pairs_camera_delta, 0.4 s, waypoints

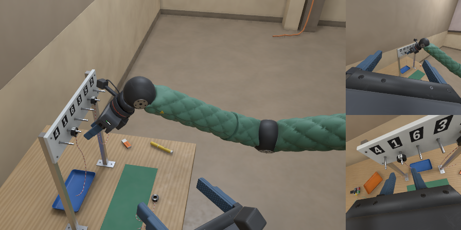R -241 46 943, -73 51 46, 17 -52 84, 43. L 6 129 486, -62 -44 65, 76 -17 62, 110. Camera 1077, 0 -77 -63

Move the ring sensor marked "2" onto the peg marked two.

R: position x=-5 y=+2 z=+0 rotation rx=-0.3 ry=+0.3 rz=+0.1 | L: position x=+1 y=-1 z=+0 rotation rx=-0.1 ry=-0.1 rz=+0.1
